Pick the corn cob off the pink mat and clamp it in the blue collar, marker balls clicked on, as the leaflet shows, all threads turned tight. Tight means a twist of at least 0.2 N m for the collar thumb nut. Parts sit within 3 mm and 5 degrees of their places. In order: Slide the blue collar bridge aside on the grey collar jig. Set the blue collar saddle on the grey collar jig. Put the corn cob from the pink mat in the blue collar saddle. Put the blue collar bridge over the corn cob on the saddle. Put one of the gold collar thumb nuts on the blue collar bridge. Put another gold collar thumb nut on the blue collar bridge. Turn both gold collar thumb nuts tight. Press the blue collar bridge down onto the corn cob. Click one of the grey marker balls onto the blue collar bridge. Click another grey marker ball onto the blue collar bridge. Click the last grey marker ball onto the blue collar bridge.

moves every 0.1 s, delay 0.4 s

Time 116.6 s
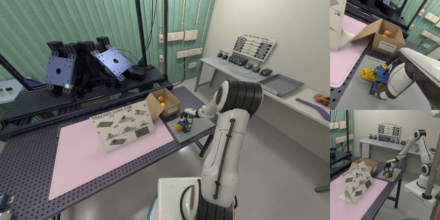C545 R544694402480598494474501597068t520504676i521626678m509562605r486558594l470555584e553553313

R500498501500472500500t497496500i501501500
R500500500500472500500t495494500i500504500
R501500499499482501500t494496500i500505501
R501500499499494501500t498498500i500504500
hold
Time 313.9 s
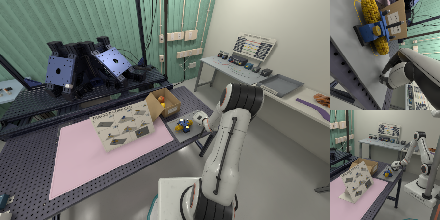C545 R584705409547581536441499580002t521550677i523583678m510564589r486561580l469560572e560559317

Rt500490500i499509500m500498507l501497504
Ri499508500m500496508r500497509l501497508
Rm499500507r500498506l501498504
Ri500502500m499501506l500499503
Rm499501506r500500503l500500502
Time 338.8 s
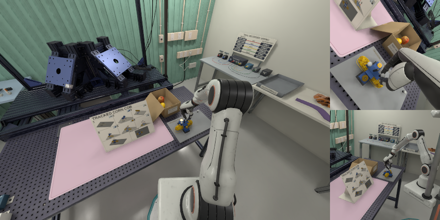C545 R550684408522597490431523568003t521547676i527579678m509565589r486561579l469559572e547553314

Rt507533488i503470486
R499506497
R500502497
R500499498
R500497498
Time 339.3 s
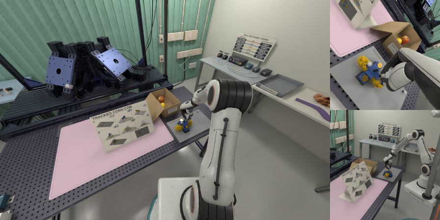C545 R550685409523597490431523569003t518546676i527577677m509564589r486561579l469559572e547553315

R501497499
R501497499
hold
hold
hold
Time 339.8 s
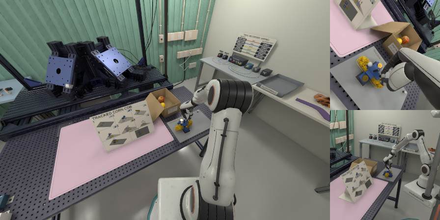C545 R550685408522597489431523568003t516547676i525578678m509564589r486561579l469559572e547553314

R500499499
hold
hold
hold
R500499499
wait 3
Rt505522493i502478490
Rt501507499i500493498
Rt501500500i501501500
Rt501499500i501501500
Rt501499500i501502500r501500500l499500500
Rt500498500i500502500
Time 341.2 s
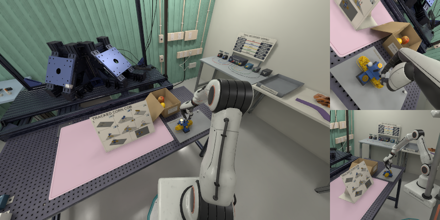C545 R550685408522597490431523568003t516547676i524578678m509564589r486561579l469559572e547553314

Rt501495500i499509500m500500503r500499502l500499502
Rt504489500i498515500m500497506r499498506l501498505
Rt504488500i498516500m500498511r499498505l502496506
Rt503494500i498511500m500499505r500498509l501498507
Rm500500503r500500505
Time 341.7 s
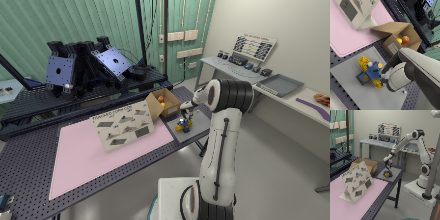C545 R550685408522597490431523568008t516543676i524581678m509564589r487561579l468559572e548553314

Rt501501500m499500503r500501505l501499504
Rm499501505r500500503l501500502
R500497499m500500503l501500503
R501494499m500500503r500499502
R502492501m500500503r500499502
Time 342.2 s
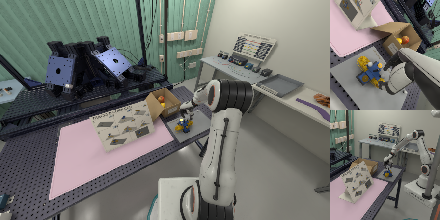C545 R550685408522597489431523568026t520533676i522599678m509562598r486559589l469556581e548553314

R503490503501499500500l500500501
R507490507502497500500m500500502
R511490511503496501500
R516492516503495501500
R520494520504494501500
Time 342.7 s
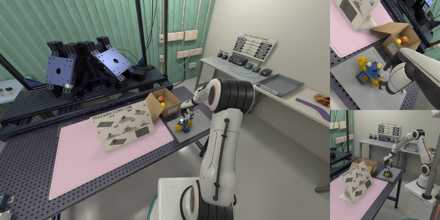C545 R550682408522597490431523568026t521533676i522600678m509562604r486558593l470555584e548553313

R524498525506493502500
R527502527507492502500
R527506528507492501500
R526509528507492500500
R526511526507492500500
